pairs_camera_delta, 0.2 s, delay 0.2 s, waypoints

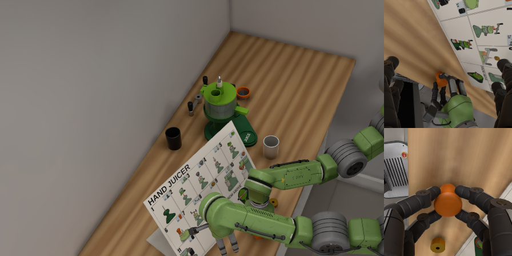R 218 327 1744, 8 67 74, -96 -15 24, 18, tips 18 -17 146, 18 17 146, -18 17 146, -18 -17 146. L 86 300 1596, 9 36 93, -34 -87 36, 126, tips 18 74 147, 18 -74 147, -18 -74 147, -18 74 147. Base. Camera 1572, -8 -67 -74

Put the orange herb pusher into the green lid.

R: position x=+0 y=+0 z=+0 rotation rx=+0.0 ry=+0.2 rz=+0.5 grip=-15 thumb thumb_x=+0 thumb_y=+7 thumb_z=-2 index index_x=+0 index_y=-11 index_z=-4 middle middle_x=+0 middle_y=-11 middle_z=-4 ring ring_x=+0 ring_y=+10 ring_z=-3 | L: position x=+0 y=+0 z=+0 | base forward=+0 left=-1 turn_left=+0.0
